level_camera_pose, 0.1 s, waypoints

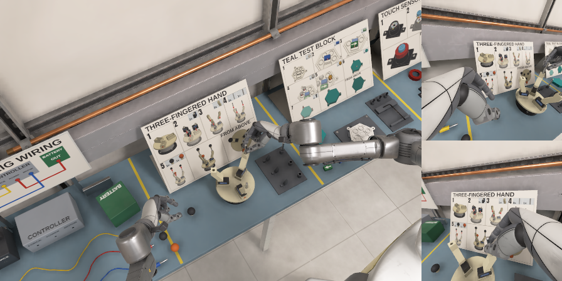R 66 1197 700, -59 76 -28, -48 -4 88, 0, tips 17 41 135, 17 62 136, 7 49 67, -11 46 60. L -171 1210 483, 60 77 24, 37 0 -93, 10, tips 15 -32 134, 16 -70 136, 7 -46 80, -11 -43 71. Camera 1407, -4 85 52, 100 5 0
R516799425441576472452496588000t500500500i500500500m500500500r500500500 L457803371560577524537500407010t500500500i500500500m500500500r500500500

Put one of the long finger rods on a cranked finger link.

Rm500499501r500499501 L457803371559577524537500407010m500500499
